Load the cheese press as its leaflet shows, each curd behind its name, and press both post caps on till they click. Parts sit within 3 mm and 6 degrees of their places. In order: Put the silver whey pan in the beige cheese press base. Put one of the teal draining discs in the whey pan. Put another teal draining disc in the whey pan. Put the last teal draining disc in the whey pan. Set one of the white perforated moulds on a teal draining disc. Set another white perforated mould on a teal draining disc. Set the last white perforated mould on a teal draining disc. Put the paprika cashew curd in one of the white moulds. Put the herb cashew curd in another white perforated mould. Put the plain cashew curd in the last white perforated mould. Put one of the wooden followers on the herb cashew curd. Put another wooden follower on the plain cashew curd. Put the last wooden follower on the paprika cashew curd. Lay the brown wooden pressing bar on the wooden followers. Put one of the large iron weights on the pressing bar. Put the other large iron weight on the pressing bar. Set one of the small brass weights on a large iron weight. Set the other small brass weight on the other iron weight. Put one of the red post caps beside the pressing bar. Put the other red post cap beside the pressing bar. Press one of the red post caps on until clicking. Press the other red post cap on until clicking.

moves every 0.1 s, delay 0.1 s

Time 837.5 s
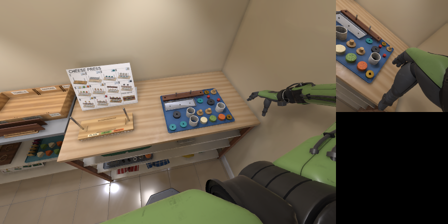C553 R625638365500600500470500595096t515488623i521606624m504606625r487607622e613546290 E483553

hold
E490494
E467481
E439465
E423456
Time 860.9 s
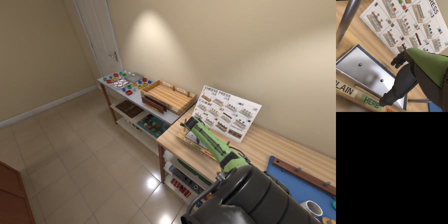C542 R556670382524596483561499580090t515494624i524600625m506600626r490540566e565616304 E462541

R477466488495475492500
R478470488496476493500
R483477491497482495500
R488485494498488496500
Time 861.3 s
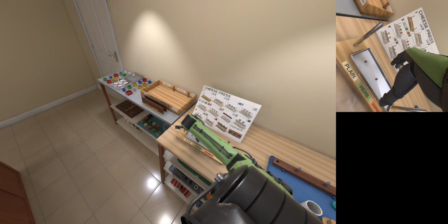C542 R549657378538592489532499595090t515494624i524600625m506600626r490540566e569615302 E462541

R494493498499494498500
R498498499
hold
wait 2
R499500500 B500500495
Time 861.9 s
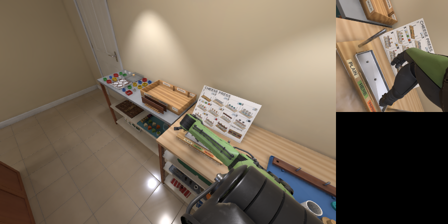C542 R547655377540591490526499596090t515494624i524600625m506600626r490540566e570615302 E462541

B500500486
B500500474
R501500500 B500500464
B500500454
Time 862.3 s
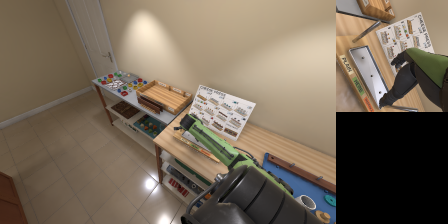C542 R547655377540591490527499596090t515494624i524600625m506600626r490540566e570615302 E462541

R501500499 B500500446
R501500499 B500500438
B500500432
B500500426
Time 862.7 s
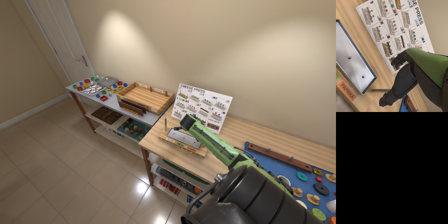C542 R548655377540591490527499596090t515494624i524600625m506600626r490540566e570615301 E462541

B500500422
B500500418
B500500416
B500500416
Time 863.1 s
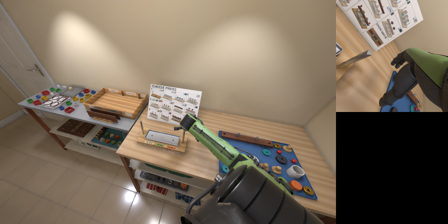C542 R547655377540591490527499596090t515494624i524600625m506600626r490540566e570615301 E462541

B500500417
B500500419
B500500422
B500500428
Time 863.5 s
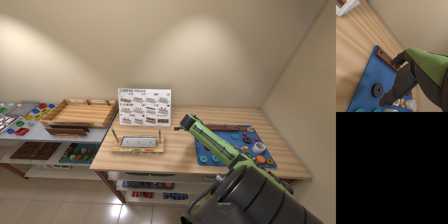C542 R547655377540591490527499596090t515494624i524600625m506600626r490540566e570615301 E462541

B500500435
B500500442
B500500450
B500500459
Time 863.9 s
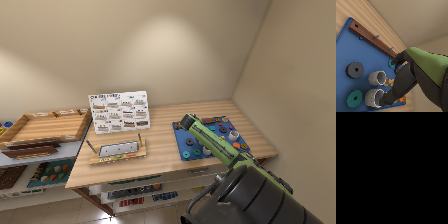C542 R547655377540591490527499596090t515494624i524600625m506600626r490540566e570615301 E462541

B500500469
R499500500 B500500479
B500500490
R498499500
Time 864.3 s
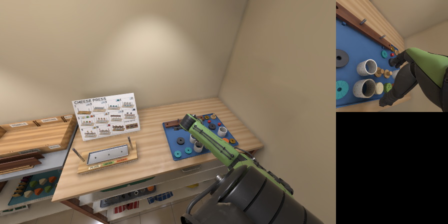C542 R547655377540591490527499596090t515494624i524600625m506600626r490540566e570615302 E462541

hold
hold
R500500500
hold
hold
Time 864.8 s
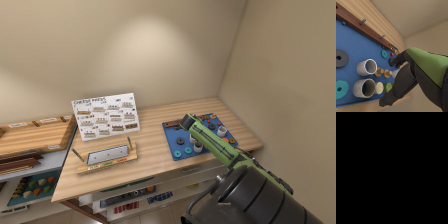C542 R547655377540591490527499596090t515494624i524600625m506600626r490540566e570615302 E462541

R492505496500496501500t500502500i500498500m500499500
R484511492499490502500t500511500i500490500m500490500
R473520486498484504500t500512500i500488500m500488500
R464526482499479506500t500512500i500488500m500489500
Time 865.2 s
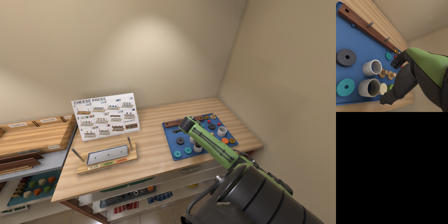C542 R541659374538592494514501599072t515504624i524590625m506591626r490540566e569618298 E462541

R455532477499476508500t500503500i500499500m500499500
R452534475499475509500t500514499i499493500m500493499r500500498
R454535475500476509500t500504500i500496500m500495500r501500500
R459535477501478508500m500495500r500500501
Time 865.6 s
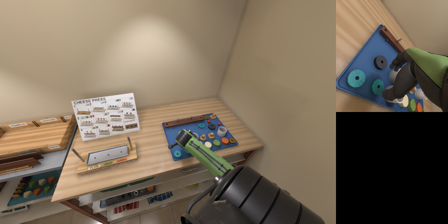C542 R522673365528596504479502598053t515515624i523582625m506583625r490540565e566626286 E462541

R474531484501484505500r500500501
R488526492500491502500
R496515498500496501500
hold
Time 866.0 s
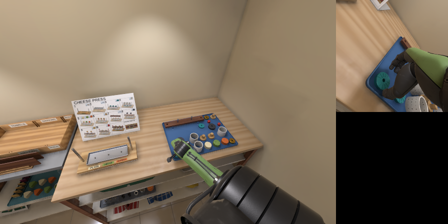C542 R515683361523597509463500593055t515512624i524582625m506582625r490540566e562629279 E462541

hold
hold
R501492504500503500500
R502486509500506500500
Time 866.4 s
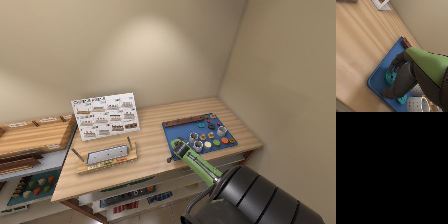C542 R515682362522597509465500593055t515512624i524582625m506582625r490540566e562629280 E462541

R502495511
R503510509
R502512505
hold
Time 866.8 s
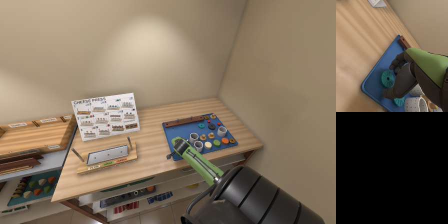C542 R516684365523597508468500595055t515512624i524582625m506582625r490540566e561629282 E462541

R500500500
R500500500500500499500
hold
R500500500
R500501500500500500500
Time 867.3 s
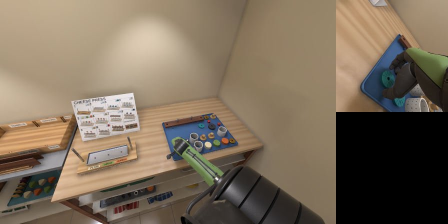C542 R516684365523597507468500595055t515512624i524582625m506582625r490540566e561629282 E462541

R502504505
R503508509501501500500
R502512508500500500500
R501513505500499500500
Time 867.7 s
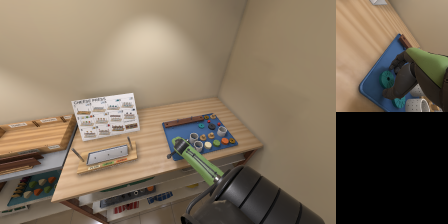C542 R517686368523597508468500595055t515512624i524582625m506582625r490540566e559629284 E462541

R500508502
R500503500
R500500499
hold
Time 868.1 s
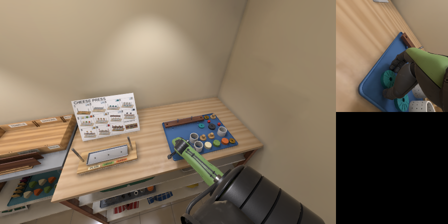C542 R517689369523597508467500594055t515512624i524582625m506582625r490540566e558630284 E462541

Rt500504500i500496500m500496500
Rt500505500i500495500m500495500
Ri500495500m500495500
Rt500504500i500495500m500495500
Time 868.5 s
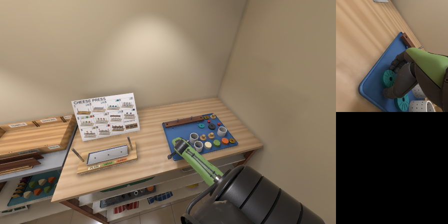C542 R517689368523597508467500594048t515516625i524579626m506578625r490540566e558630284 E462541

Rt500504500i500495500m500495500
Rt500499500i500495500m500500499
Rt500503499i500498499m500498499
Rt500509499i499497499m500496499r500500498
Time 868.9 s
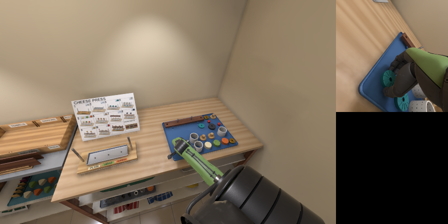C542 R517689368523597508467500594045t515515625i524575626m506576625r490540566e559630284 E462541

Rt501516498i499495499m500493499r500500497
Ri499494499r500500497
R499498500t501515497i499492499m500492498r500500497
R499490500500501500500r500500497
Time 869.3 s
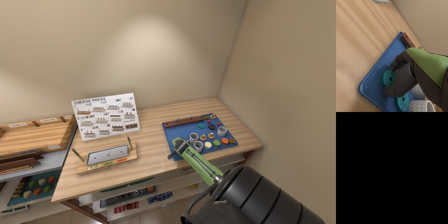C542 R517689368523597508467500595042t515518624i524575625m506575625r490540563e559630284 E462541

R498480500500503500500r500500497
R490471497500500499500r500500497
R478466494500495498500
R461471489500489499500r500501497
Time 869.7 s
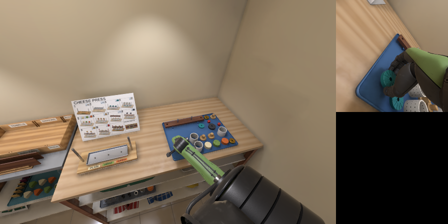C542 R514680367524597508468500595042t515518624i524575625m506575625r490540559e558629284 E462541

R448481485500485501500
R441488482499482501500
R440491481499480501500r500501499
R439492481500479501500
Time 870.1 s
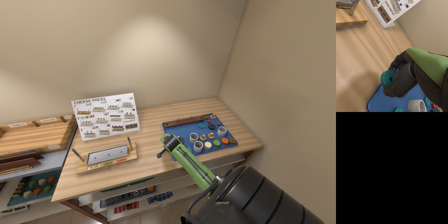C542 R493672362521597513447501585042t515518624i524575625m506575625r490541557e543635281 E462541

R440493481500479500500
R440493481501478499500
R439493482501478499500
R438493484502478499500
